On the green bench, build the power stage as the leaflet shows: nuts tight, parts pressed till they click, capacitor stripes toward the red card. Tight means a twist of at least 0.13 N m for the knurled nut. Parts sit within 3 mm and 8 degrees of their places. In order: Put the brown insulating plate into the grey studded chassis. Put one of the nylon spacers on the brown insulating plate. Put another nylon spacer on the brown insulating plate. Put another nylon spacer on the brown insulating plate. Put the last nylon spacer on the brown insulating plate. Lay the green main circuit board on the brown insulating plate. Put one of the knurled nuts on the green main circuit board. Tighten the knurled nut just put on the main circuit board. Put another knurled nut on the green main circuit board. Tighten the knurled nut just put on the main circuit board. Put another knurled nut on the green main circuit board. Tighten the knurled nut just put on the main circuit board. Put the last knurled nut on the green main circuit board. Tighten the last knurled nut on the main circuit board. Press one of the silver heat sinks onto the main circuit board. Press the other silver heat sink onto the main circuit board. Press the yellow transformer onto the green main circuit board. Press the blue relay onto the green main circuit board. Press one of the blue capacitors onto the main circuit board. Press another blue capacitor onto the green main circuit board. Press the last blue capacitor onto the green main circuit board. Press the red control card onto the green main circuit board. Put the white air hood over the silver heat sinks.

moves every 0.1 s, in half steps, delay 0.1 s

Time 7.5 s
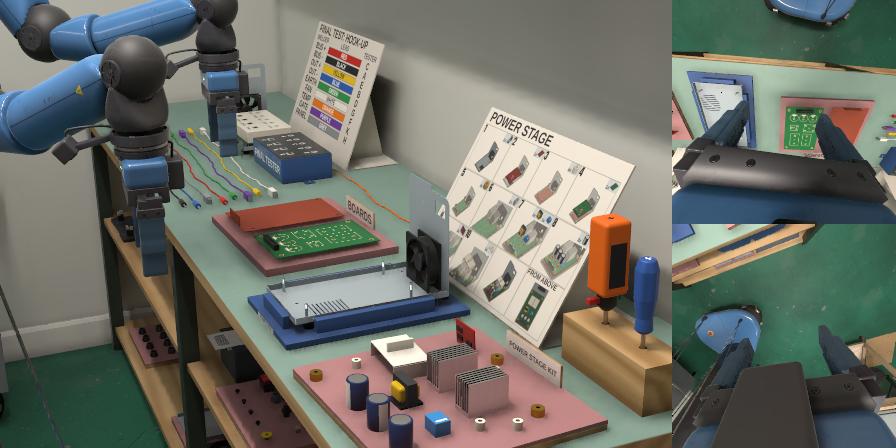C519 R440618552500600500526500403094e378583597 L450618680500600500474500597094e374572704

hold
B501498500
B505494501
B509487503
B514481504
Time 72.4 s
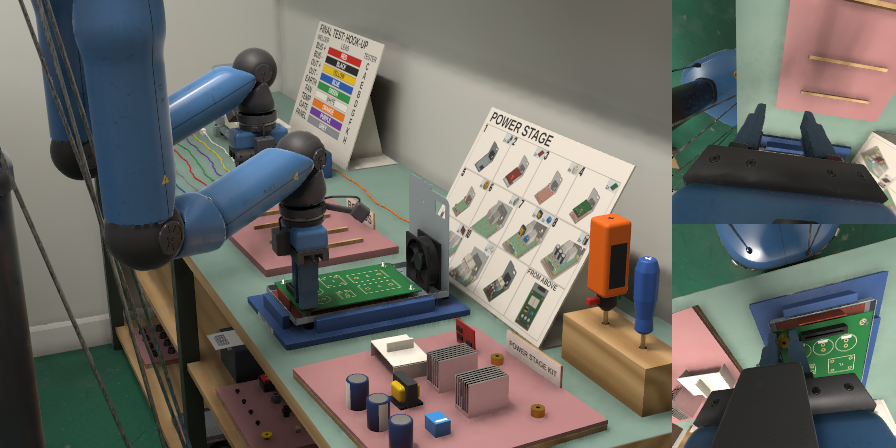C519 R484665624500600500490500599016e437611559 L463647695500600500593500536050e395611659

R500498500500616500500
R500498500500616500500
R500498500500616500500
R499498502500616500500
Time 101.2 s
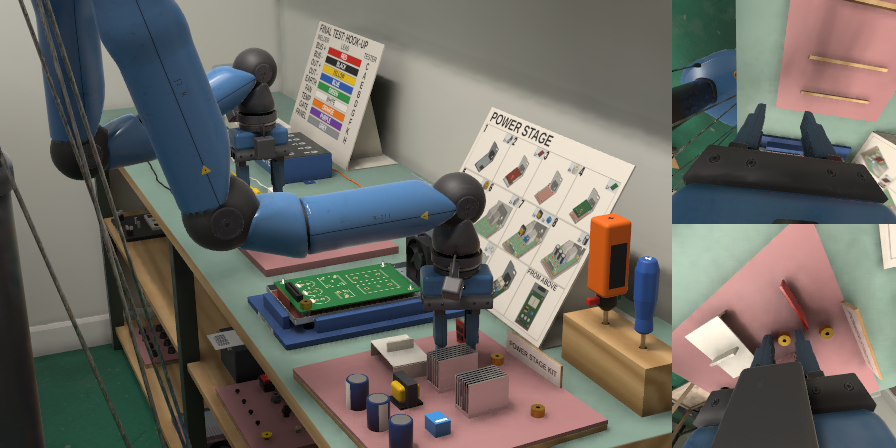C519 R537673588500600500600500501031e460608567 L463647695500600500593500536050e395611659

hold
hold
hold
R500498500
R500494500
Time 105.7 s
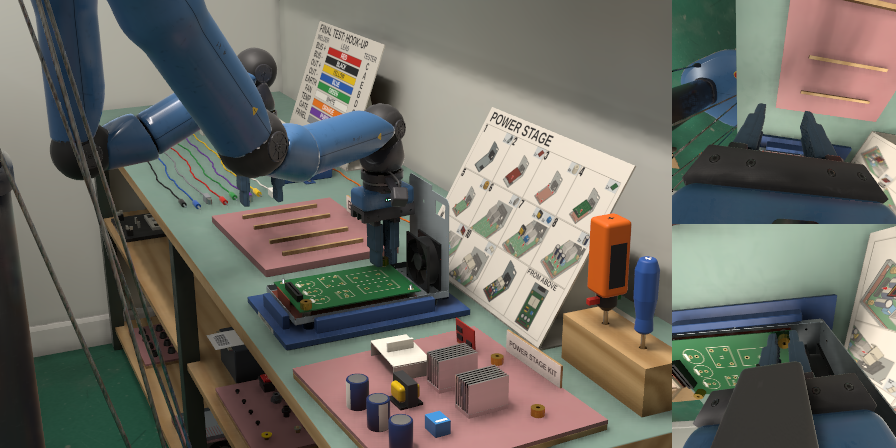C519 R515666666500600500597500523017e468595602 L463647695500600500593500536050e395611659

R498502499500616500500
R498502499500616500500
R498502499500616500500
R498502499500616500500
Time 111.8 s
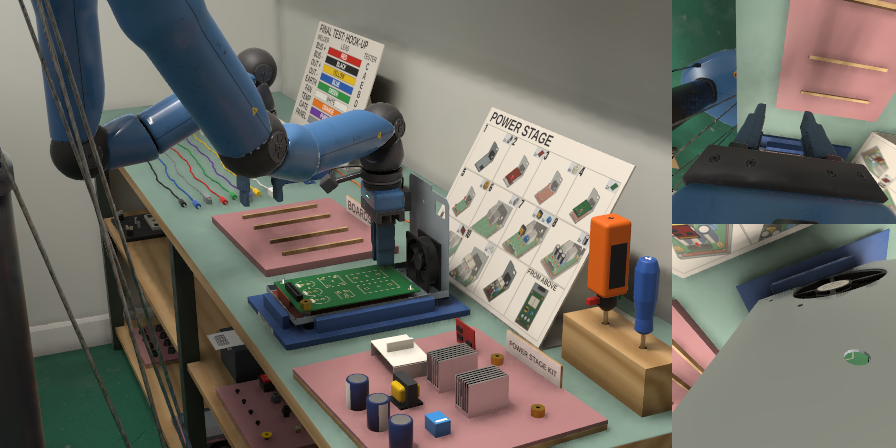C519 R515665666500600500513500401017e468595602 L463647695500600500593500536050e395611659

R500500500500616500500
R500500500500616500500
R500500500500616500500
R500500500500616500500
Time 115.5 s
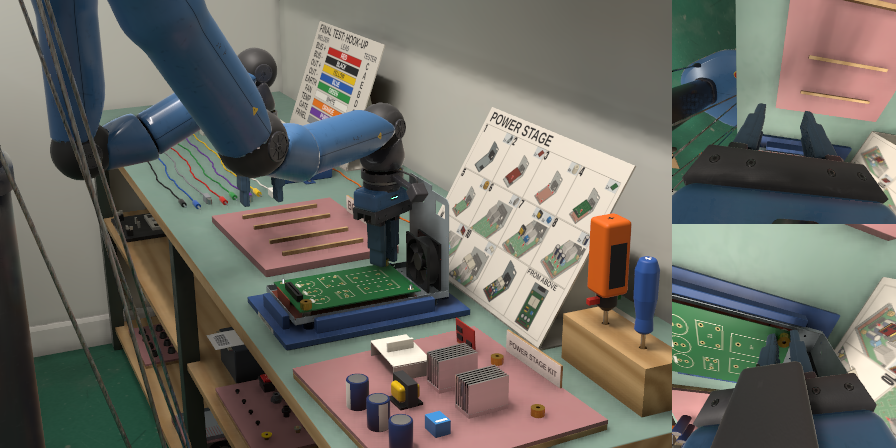C519 R515666666500600500567500574017e468595602 L463647695500600500593500536050e395611659

R500500500500508500500
R500500500500550500500
R500500500500594500500
R500500500500612500500
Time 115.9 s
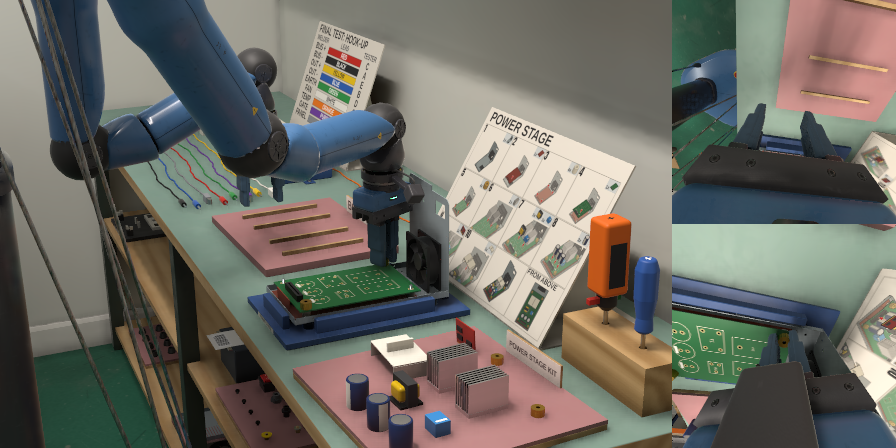C519 R515666666500600500584500554016e468595602 L463647695500600500593500536050e395611659

R500500500500616500500
R500500500500616500500
R500500500500616500500
R500500500500616500500
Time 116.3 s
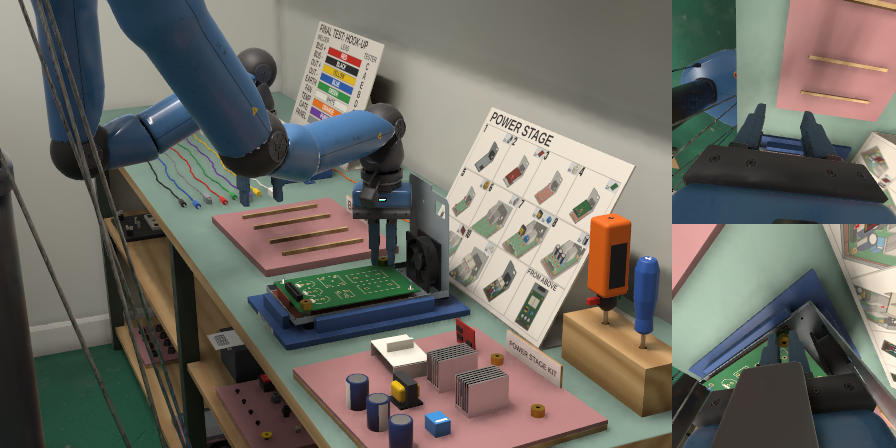C519 R515666666500600500595500468016e468595602 L463647695500600500593500536050e395611659

R500500500500616500500
R500500500500616500500
R500500500500616500500
R500500500500616500500
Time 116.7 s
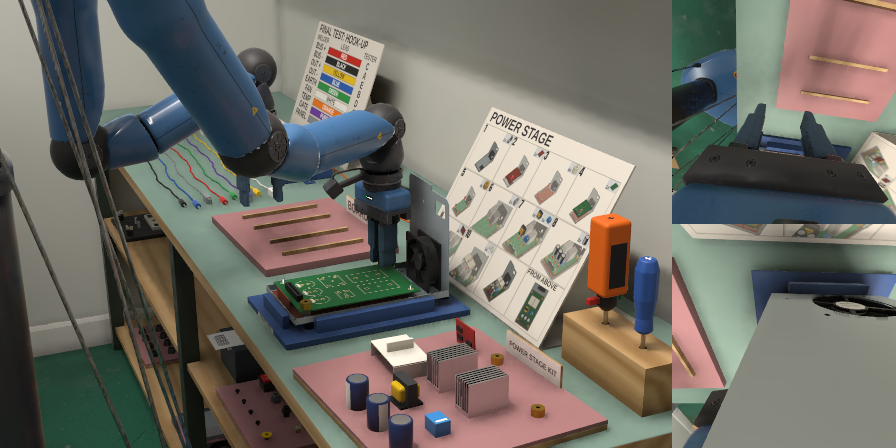C519 R515666666500600500534500406016e468595602 L463647695500600500593500536050e395611659

R500500500500616500500
R501500498500616500500
R501500498500616500500
R501500498500616500500
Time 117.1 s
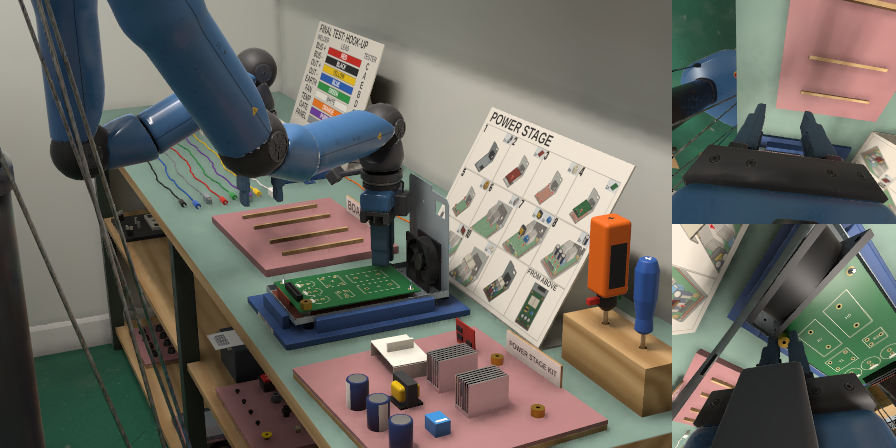C519 R515666666500600500448500414016e468595602 L463647695500600500593500536050e395611659

R501500498500616500500
R501500498500616500500
R501500498500608500500
R501500498500568500500
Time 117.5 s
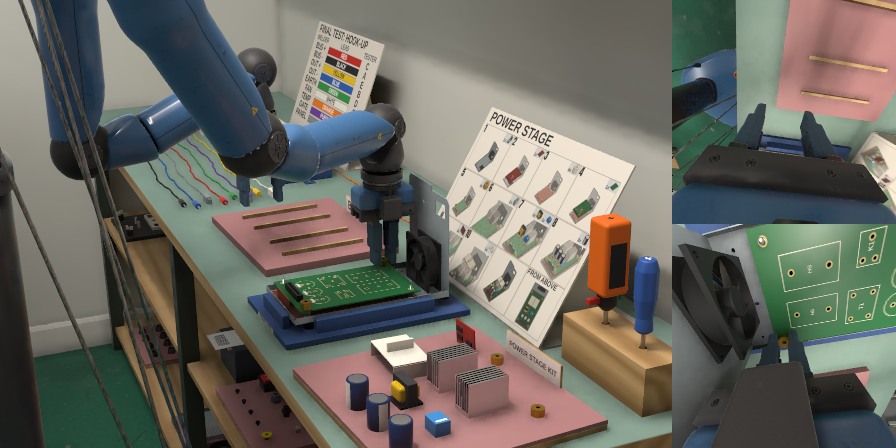C519 R515666666500600500401500486016e468595602 L463647695500600500593500536050e395611659

hold
R500500497500504500500
hold
hold
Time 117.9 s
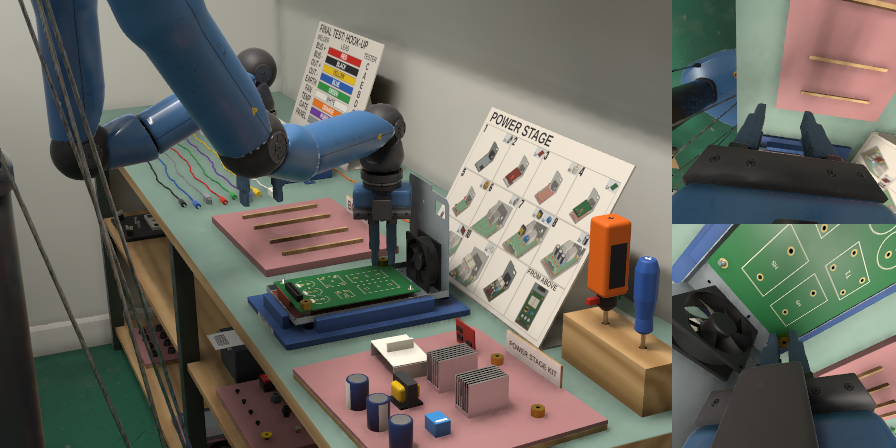C519 R515666666500600501400500506016e468595602 L463647695500600500593500536050e395611659

R500500497500498500510
R500500497500498500507
hold
hold
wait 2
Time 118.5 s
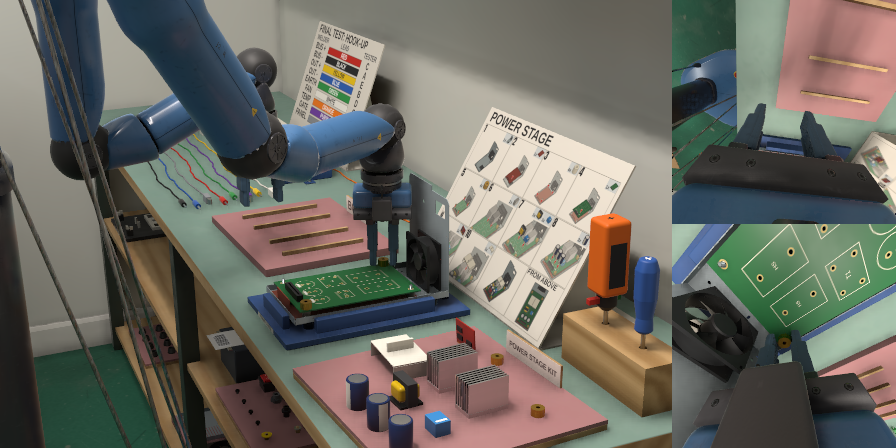C519 R515666666500600501400500506023e468595601 L463647695500600500593500536050e395611659

R499498502500492500500
R497492500498450499500
R496486499498406499500
R496490499500388500500
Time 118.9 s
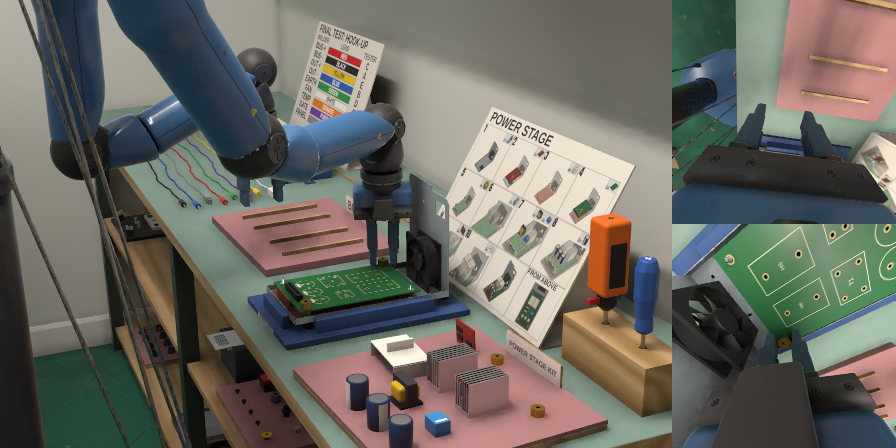C519 R515665666500600500401500489023e468595602 L463647695500600500593500536050e395611659

R498496499500384500500
R500500500500384500500
R500500500500384500500
R500500500500384500500
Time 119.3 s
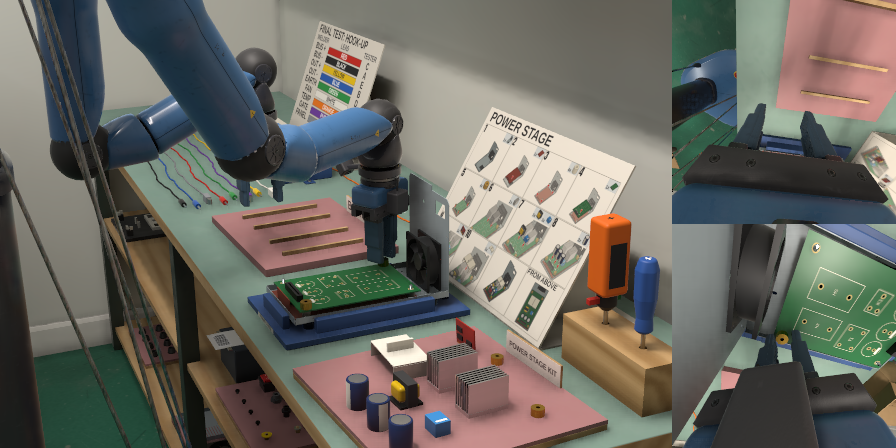C519 R514664666500600501445501417023e467596601 L463647695500600500593500536050e395611659

R500500500498382499500
R500498500498384499500
R500498500500384500500
R500500500500384500500
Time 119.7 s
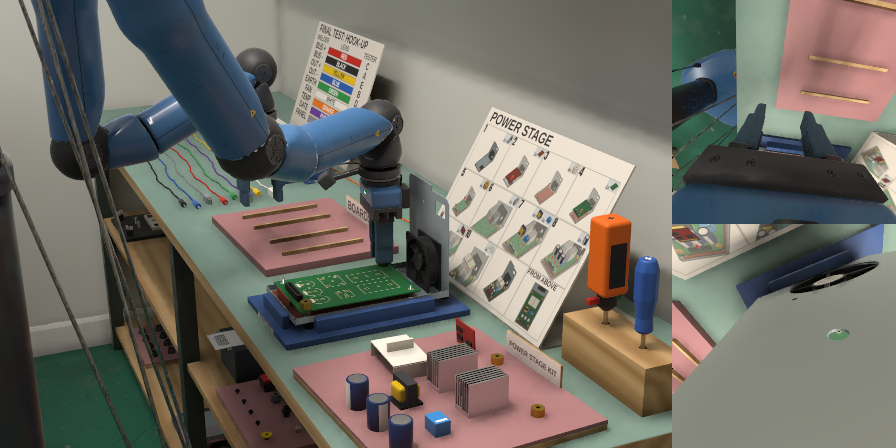C519 R514664666500600500531500405023e467596601 L463647695500600500593500536050e395611659

R498500499500384500500
R498500499500384500500
R500500500500384500500
R500500500498384499500
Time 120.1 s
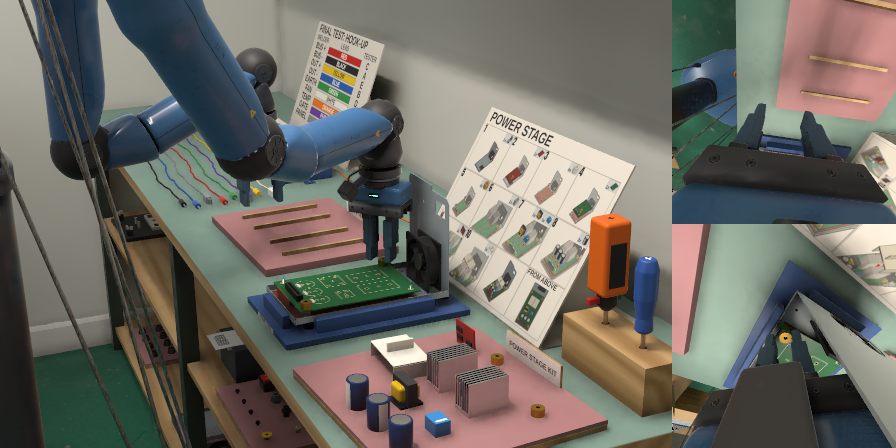C519 R514664666500600501594500465023e467596601 L463647695500600500593500536050e395611659

R500500500498384499500
R502506501500384500500
R506512502500392500486
R504514501500434500500
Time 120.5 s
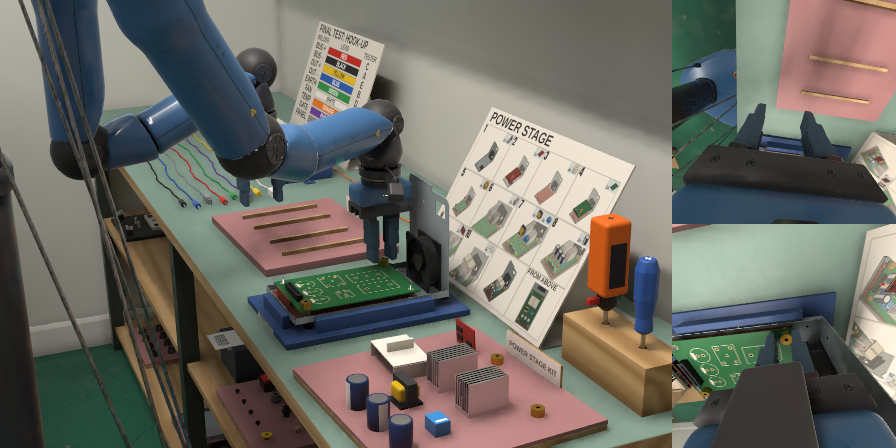C519 R514664666500600500580500560023e468595602 L463647695500600500593500536050e395611659

R502508501500478500500
R502500501
hold
hold
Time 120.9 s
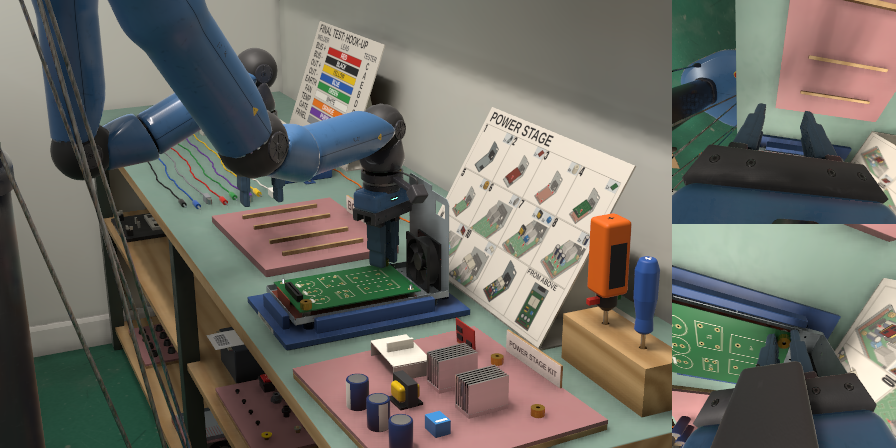C519 R515666666500600500567500574017e468595602 L463647695500600500593500536050e395611659

R500498500500508500500
R500498500500550500500
R500498500500594500500
R500498500500612500500
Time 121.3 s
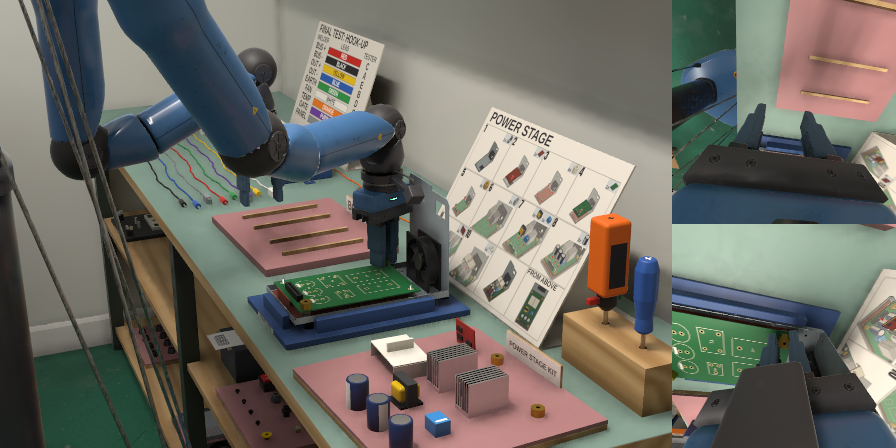C519 R515666666500600500578500562017e468595602 L463647695500600500593500536050e395611659

R500498500500616500500
R500498500500618500500
R500498500500616500500
R500498500500616500500
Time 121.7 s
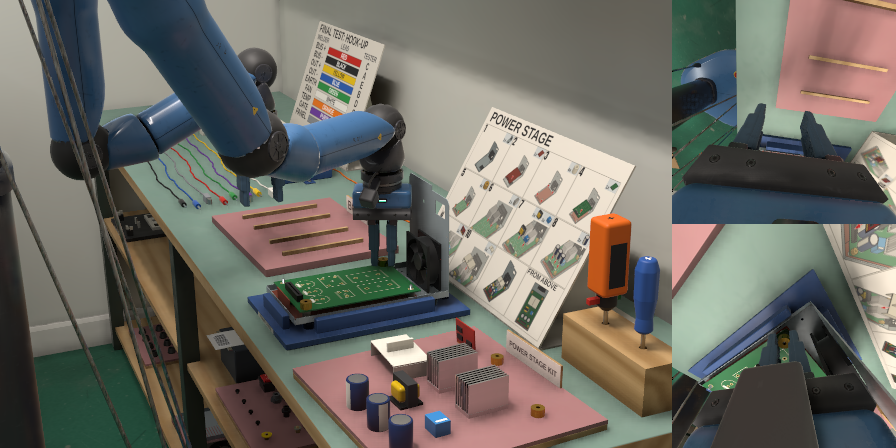C519 R515666666500600500598500479017e468595602 L463647695500600500593500536050e395611659

R500498500500616500500
R500498500500616500500
R500498500500616500500
R500498500500616500500
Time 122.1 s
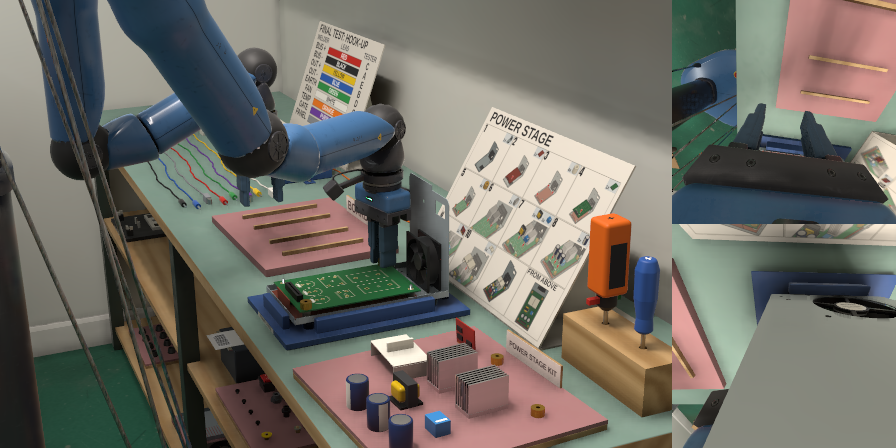C519 R515666666500600500535500406017e468595602 L463647695500600500593500536050e395611659

R500498500500616500500
R500498500500616500500
R500498500500618500500
R500498500500616500500
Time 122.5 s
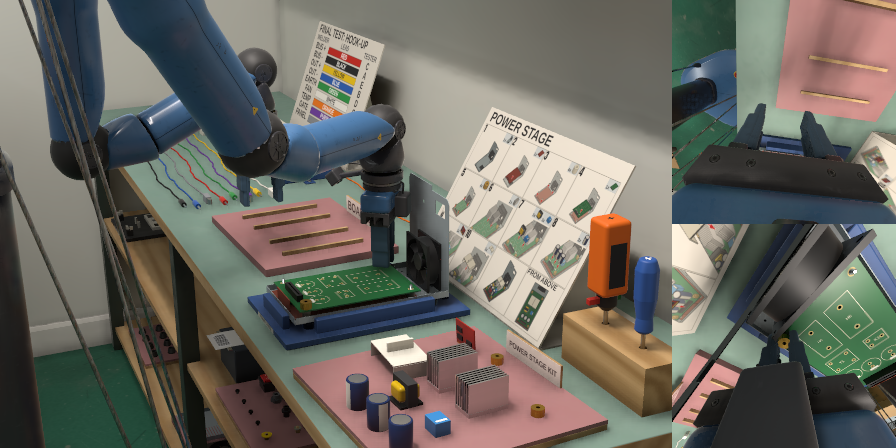C519 R515666666500600500448500414017e468595602 L463647695500600500593500536050e395611659

R500498500500616500500
R500498500500616500500
R500498500500608500500
R500498500500568500500
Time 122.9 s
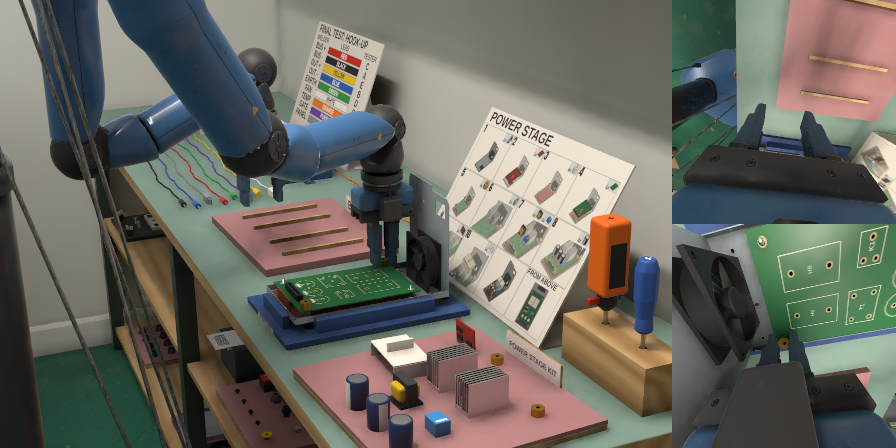C519 R515666666500600500401500486017e468595602 L463647695500600500593500536050e395611659

hold
hold
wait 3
R501496498
hold
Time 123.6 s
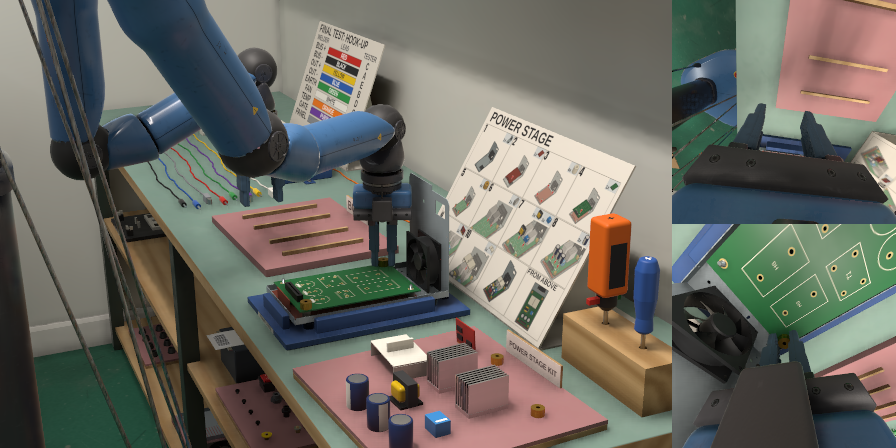C519 R515666666500600500400500505017e468595602 L463647695500600500593500536050e395611659

hold
hold
R498498499500500500510
R498498499500500500506
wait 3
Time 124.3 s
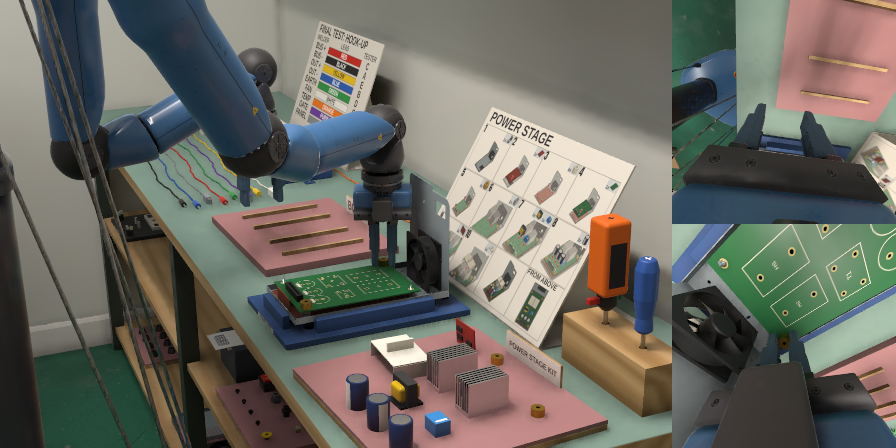C519 R515666666500600500400500505023e468595602 L463647695500600500593500536050e395611659

hold
R498496499500474500500
R497488498500426500500
R496488499500394500500
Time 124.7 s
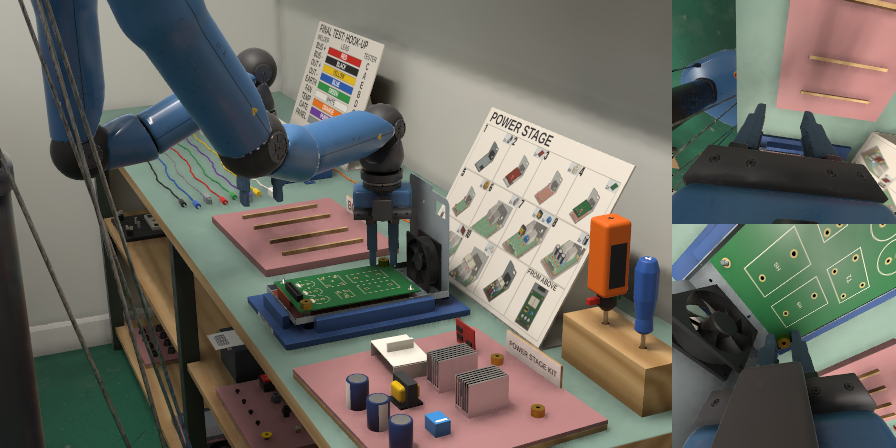C519 R515665666500600500401500489023e468596601 L463647695500600500593500536050e395611659

R497494500500386500500
R498498499500384500500
R500498500500384500500
R500498500500384500500
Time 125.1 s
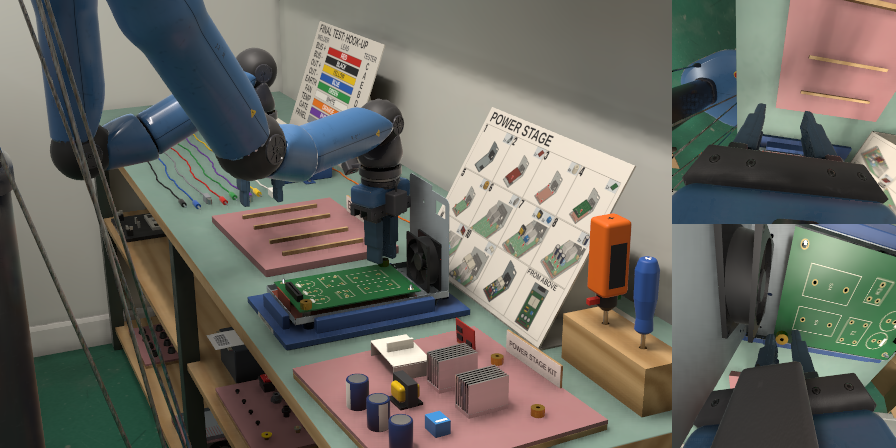C519 R514664665500600500445500416023e467596601 L463647695500600500593500536050e395611659

R500500500500384500500
R500500500500384500500
R500500500500384500500
R500498500500384500500
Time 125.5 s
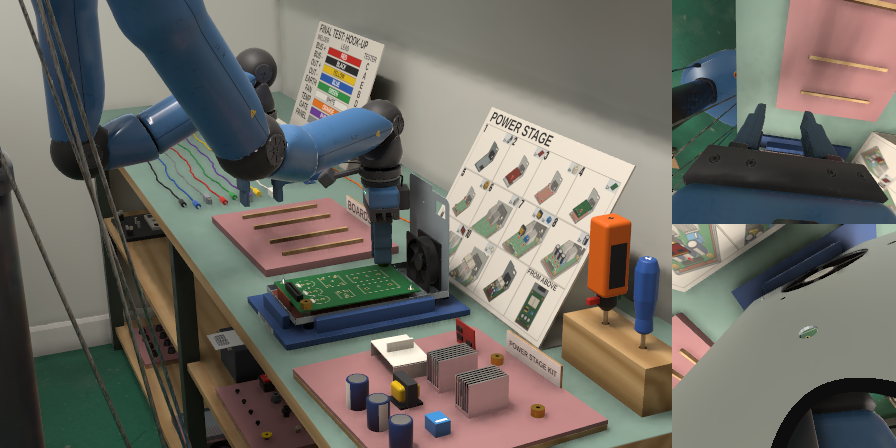C519 R514664666500600500531500405023e467596601 L463647695500600500593500536050e395611659

R500498500500384500500
R500500500500384500500
R500500500500384500500
R500498500501384498500
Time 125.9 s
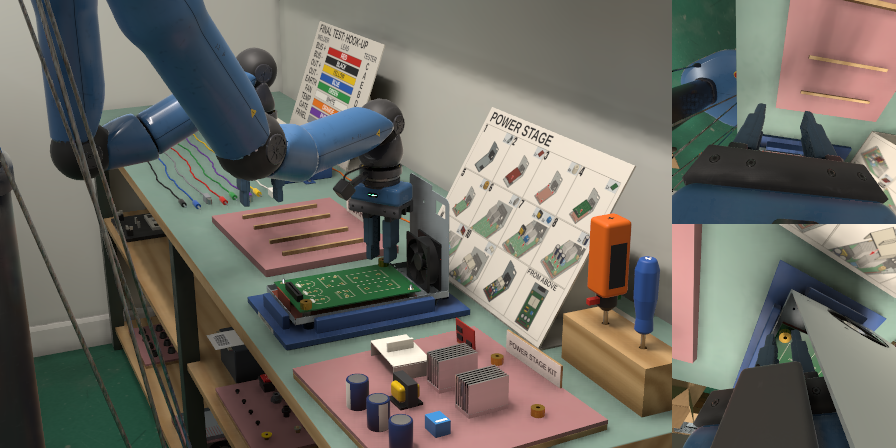C519 R514664666500600500589500455023e468596601 L463647695500600500593500536050e395611659

R500498500501384498500
R501504498498384499500
R504512501498384499500
R503512502500410500486
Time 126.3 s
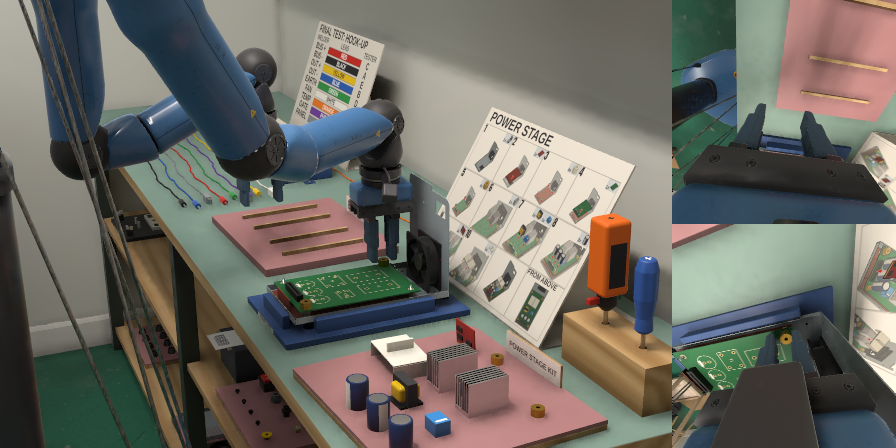C519 R515664666500600500586500551023e468595602 L463647695500600500593500536050e395611659

R502506501500458500500
R500500500500490500500
hold
hold
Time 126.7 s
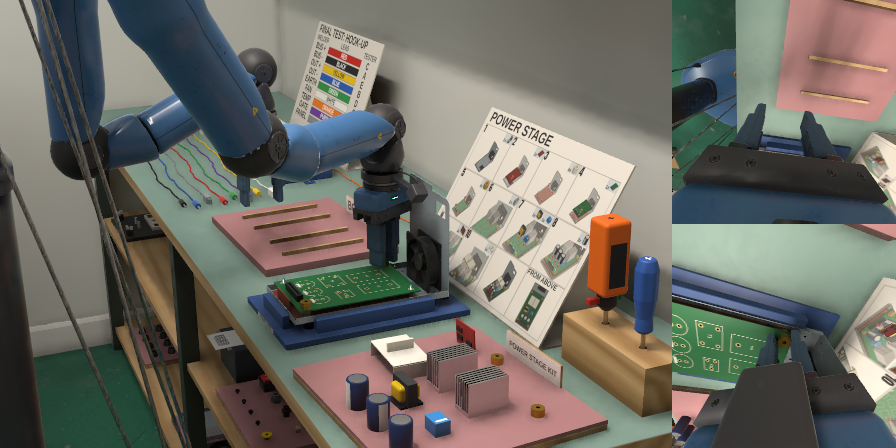C519 R515666666500600500567500574018e468595602 L463647695500600500593500536050e395611659

hold
R498500499500526500500
R498500499500574500500
R498500499500606500500
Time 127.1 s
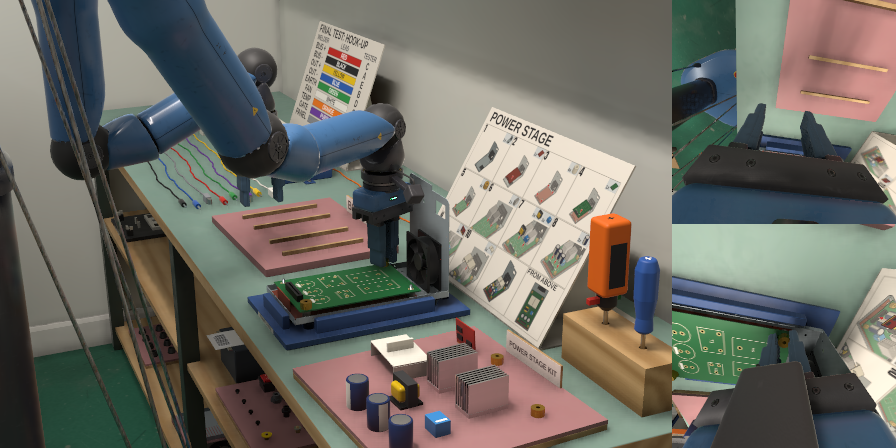C519 R515666666500600500578500562017e468595602 L463647695500600500593500536050e395611659

R500500500500616500500
R500500500500616500500
R500500500500616500500
R500500500500616500500
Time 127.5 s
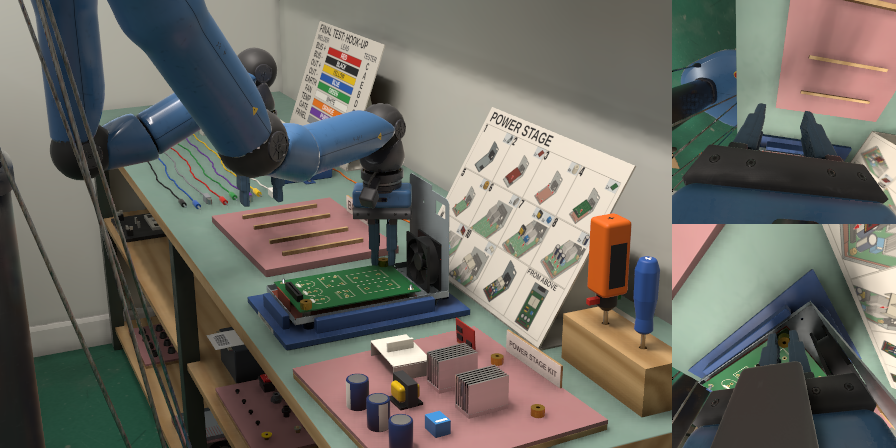C519 R515666666500600500595500468017e468595602 L463647695500600500593500536050e395611659

R500500500500616500500
R500500500500616500500
R500500500500616500500
R500500500500616500500
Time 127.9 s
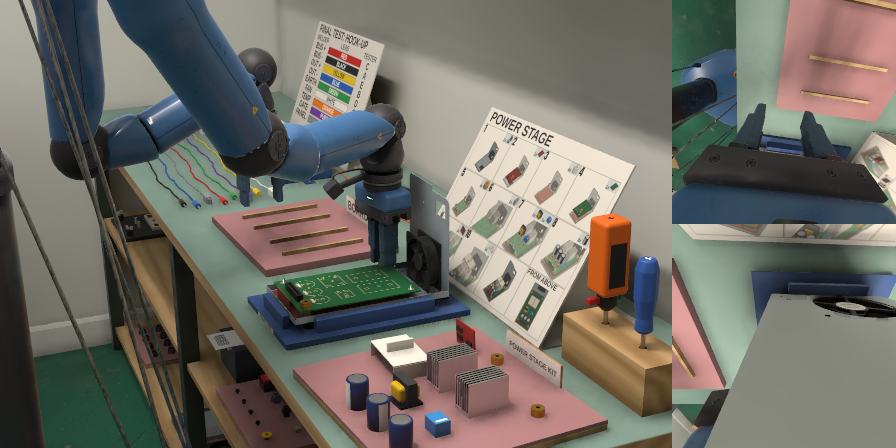C519 R515666666500600500534500406017e468595602 L463647695500600500593500536050e395611659

R500500500500616500500
R501500498500616500500
R501500498500616500500
R501500498500618500500
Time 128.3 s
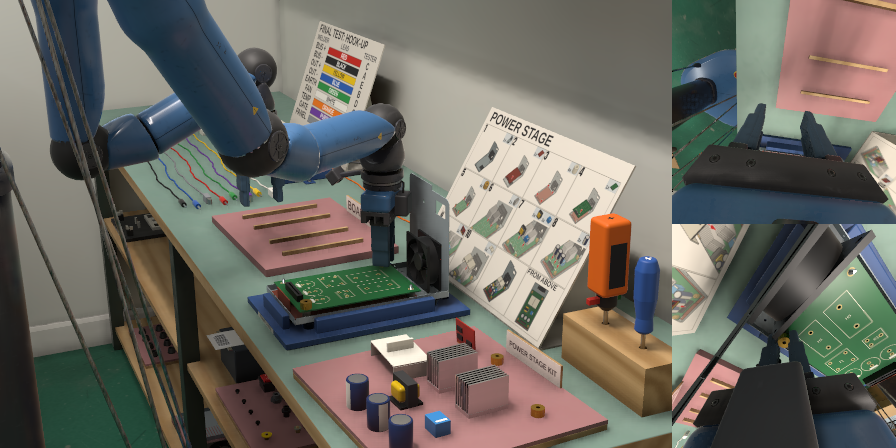C519 R515666666500600500458500409017e468595602 L463647695500600500593500536050e395611659

R498500499500618500500
R498500499500616500500
R498500499500616500500
R500500497500588500500
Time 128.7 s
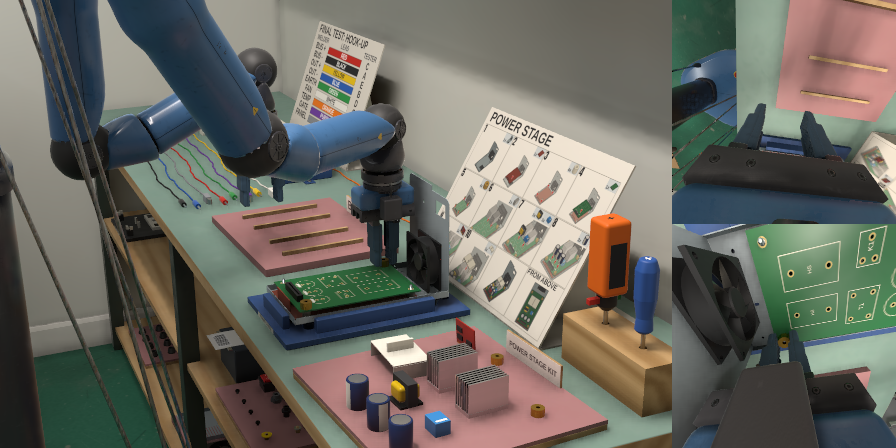C519 R515666666500600500401500488017e468595602 L463647695500600500593500536050e395611659

R500500497500540500500
R500500497500510500500
hold
R498500499500500500500
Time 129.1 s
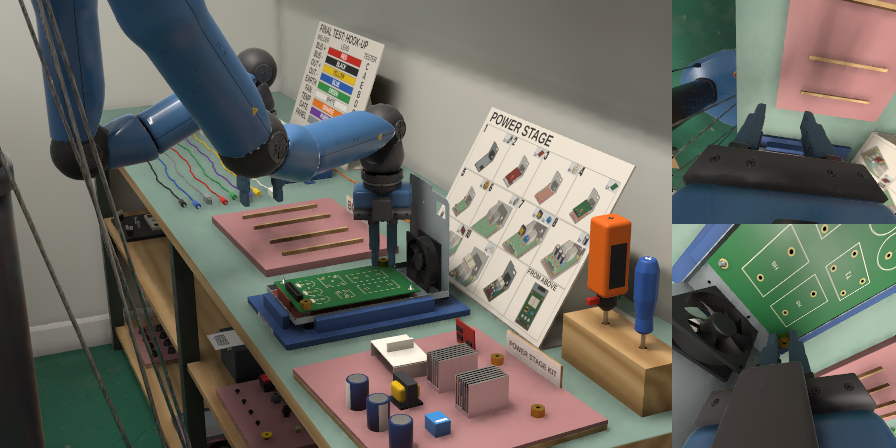C519 R515666666500600500400500506017e468595602 L463647695500600500593500536050e395611659

hold
hold
R500500497500498500510
R500500497500498500506
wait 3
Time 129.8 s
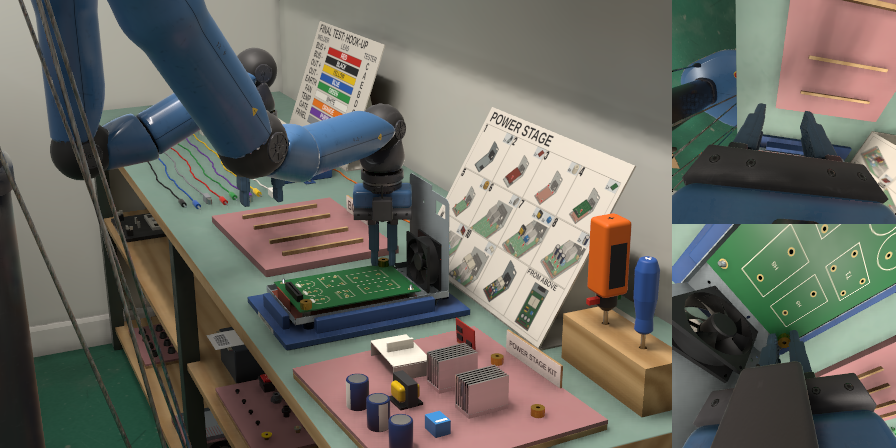C519 R515666666500600500400500506025e468595602 L463647695500600500593500536050e395611659

hold
R499496502500474500500
R497488500500426500500
R496486499500394500500
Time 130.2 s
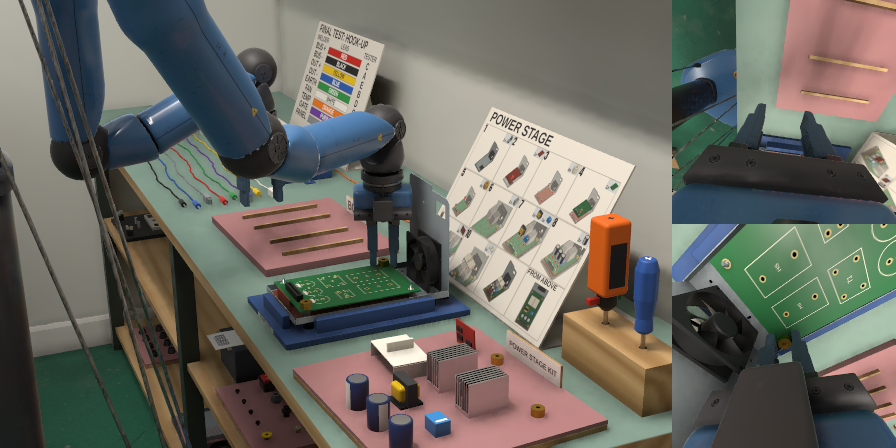C519 R515665666500600500401500489023e468595601 L463647695500600500593500536050e395611659

R496494499500386500500
R498498499500384500500
R500500500500384500500
R500500500500384500500
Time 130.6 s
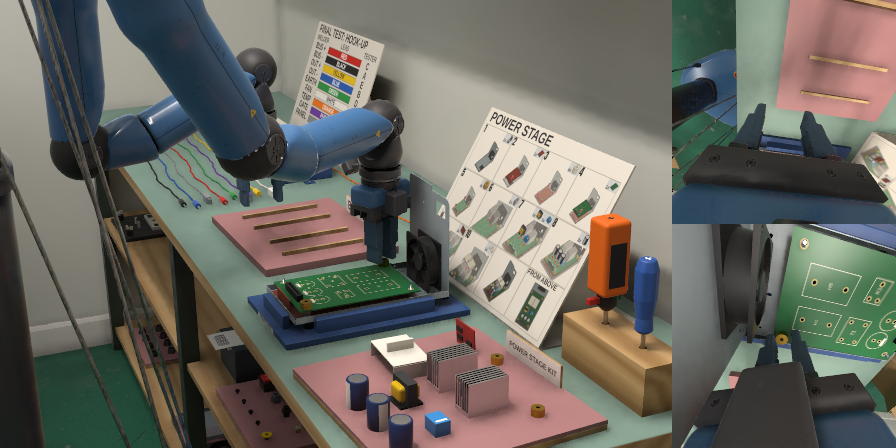C519 R514664665500600500436500423023e467596601 L463647695500600500593500536050e395611659

R500500500500384500500
R500498500500384500500
R500498500501382498500
R500500500501382498500
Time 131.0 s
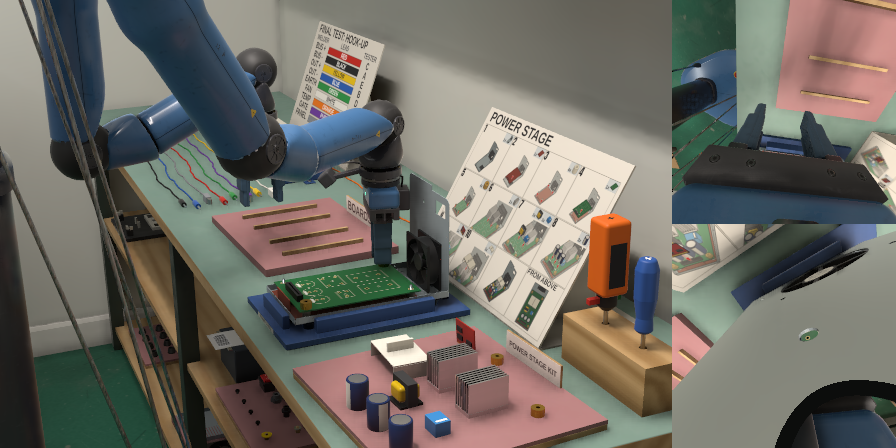C519 R514664665500600500520500402023e467596601 L463647695500600500593500536050e395611659

R500500500500384500500
R500500500500384500500
R500500500498384499500
R500500500498384499500
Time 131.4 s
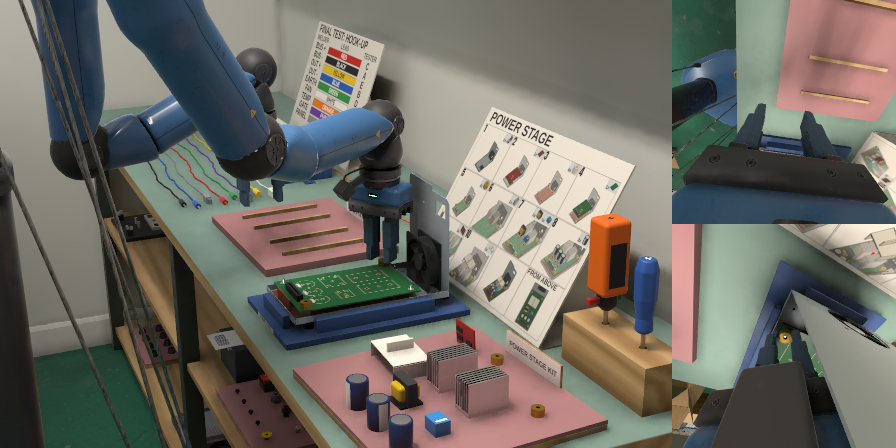C519 R514664665500600501594500465023e467596601 L463647695500600500593500536050e395611659

R500498500500384500500
R501502498500384500500
R504510501500384500500
R503512502500410500487
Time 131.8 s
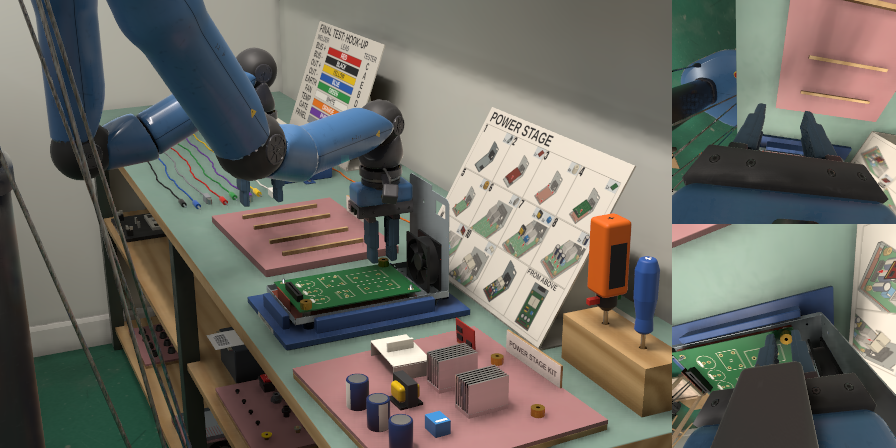C519 R514664665500600500591500541023e468596601 L463647695500600500593500536050e395611659

R502510501500458500500
hold
hold
hold
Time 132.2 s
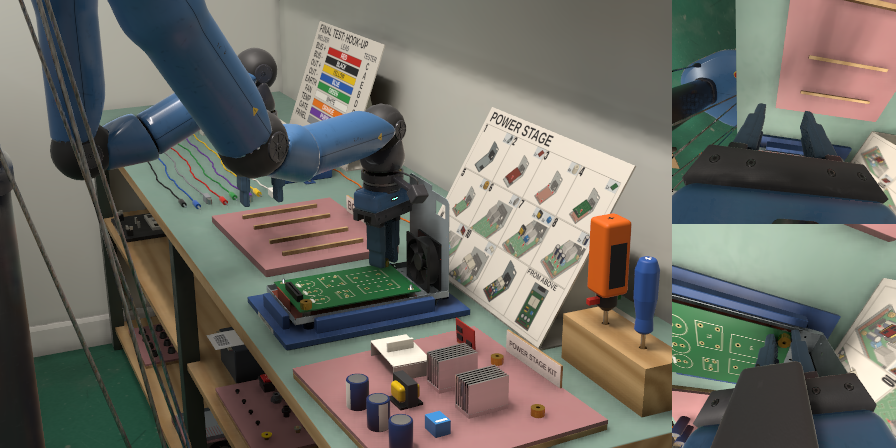C519 R515666666500600500567500574023e468595602 L463647695500600500593500536050e395611659

hold
R498500499500528500500
R498500499500574500500
R498500499500606500500
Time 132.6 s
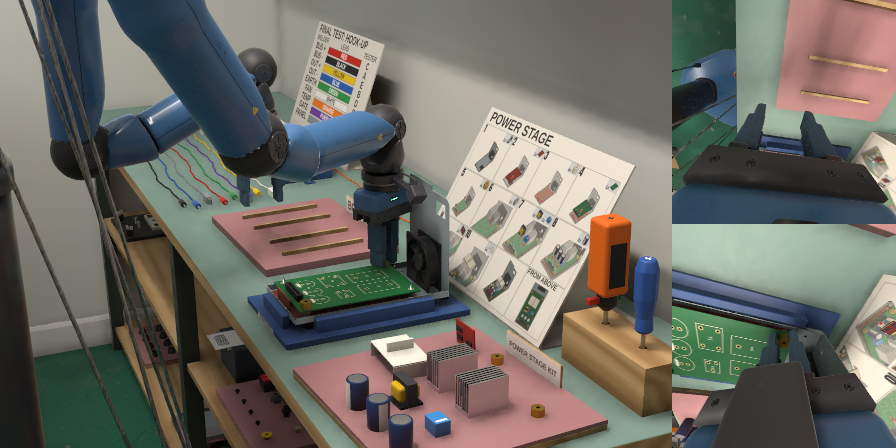C519 R515666666500600500579500562017e468595602 L463647695500600500593500536050e395611659

R498500499500616500500
R498500499500616500500
R498500499500616500500
R500500500500616500500
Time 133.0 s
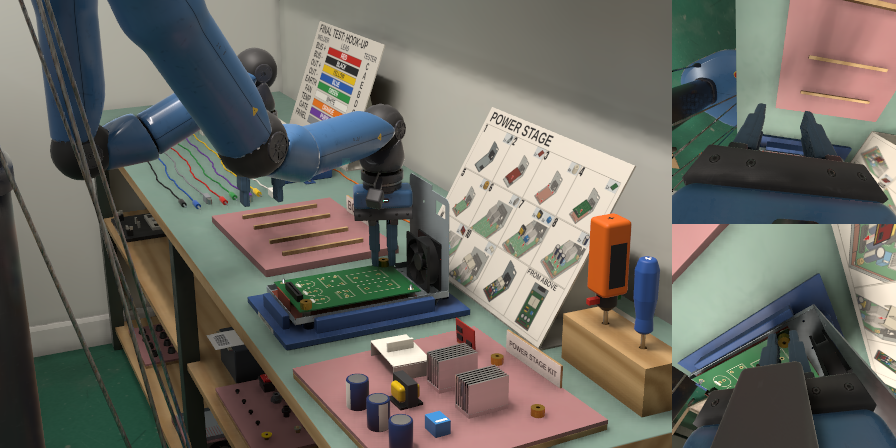C519 R515666666500600500599500490017e468595602 L463647695500600500593500536050e395611659

R500500500500616500500
R500500500500616500500
R500500500500616500500
R498500499500616500500
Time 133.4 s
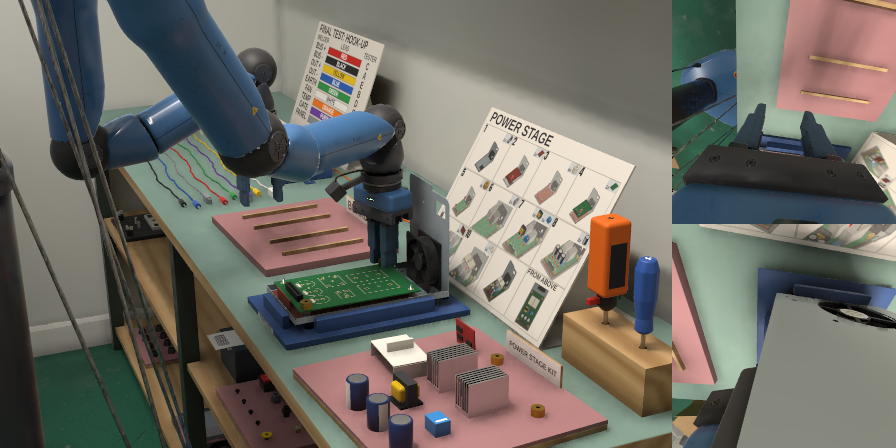C519 R515666666500600500545500411017e468595602 L463647695500600500593500536050e395611659

R498500499500616500500
R500500497500616500500
R500500497502616501500
R500500497500616500500
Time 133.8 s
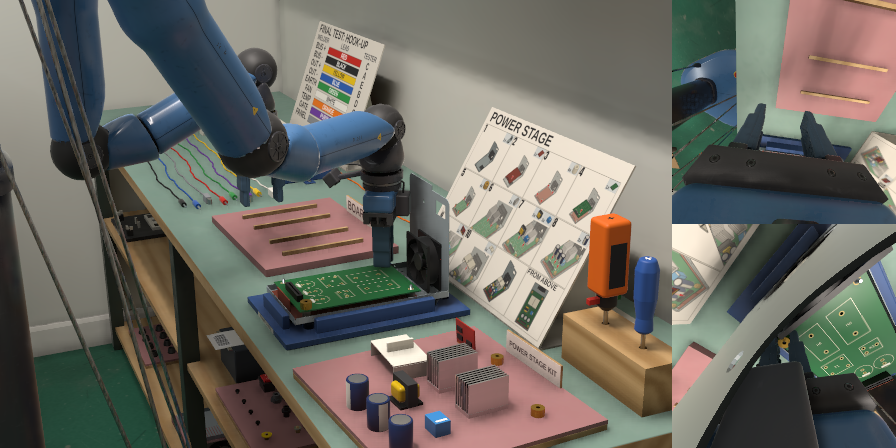C519 R515666666500600500458500409017e468595602 L463647695500600500593500536050e395611659

R498500499500616500500
R498500499500616500500
R500500497500618500500
R500500497500590500500
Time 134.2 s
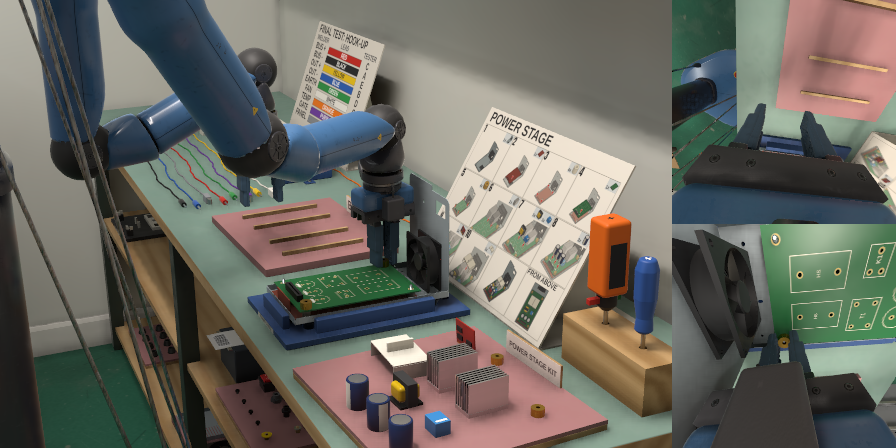C519 R515666666500600500403500476017e468595602 L463647695500600500593500536050e395611659

R500500497500542500500
hold
hold
R500500497500500500510
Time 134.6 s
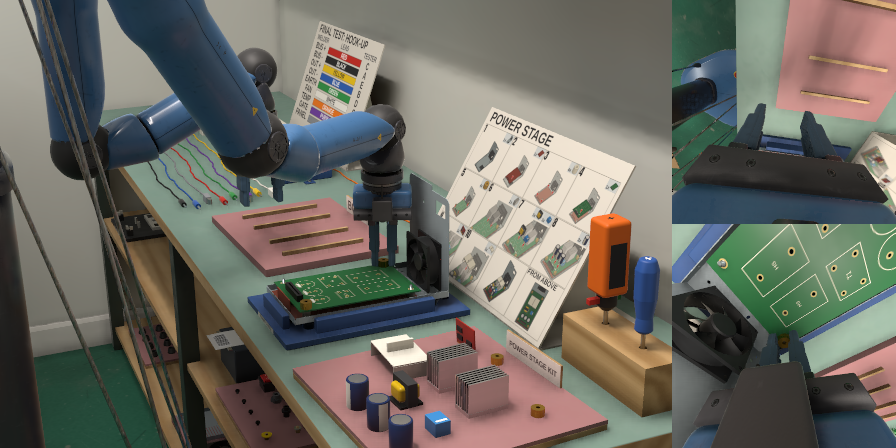C519 R515666666500600500400500506017e468595602 L463647695500600500593500536050e395611659

R498500499500500500506
hold
hold
R500498500500490500500
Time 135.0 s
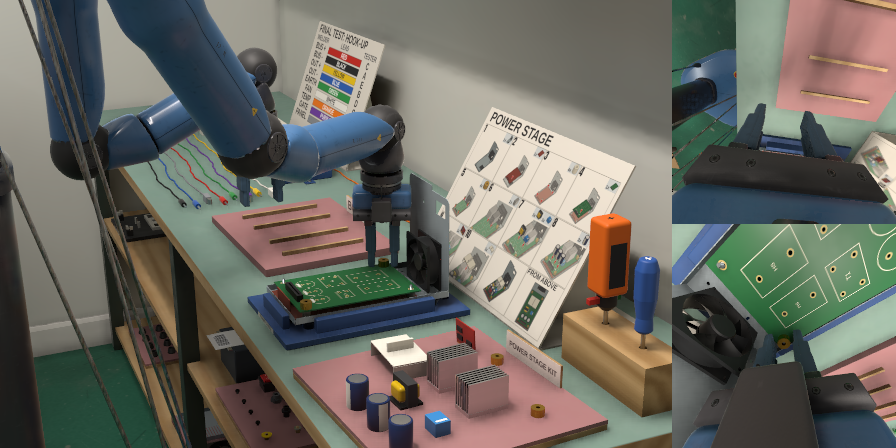C519 R515666666500600500400500506027e468595602 L463647695500600500593500536050e395611659

R498492499500450500500
R497486498500406500500
R496490499500388500500
R497496500500384500500
